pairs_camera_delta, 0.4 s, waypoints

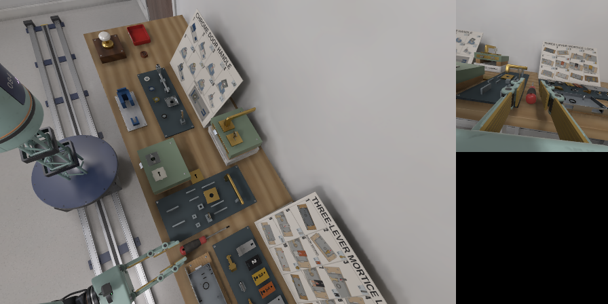R -176 345 742, 85 -38 36, 49 83 -28, 44. Base. Camera 891, 14 -39 -91

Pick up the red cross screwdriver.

position x=+9 y=+2 z=+10 rotation rx=-0.5 ry=+0.5 rz=+1.8 | base forward=+0 left=+0 turn_left=+0.0
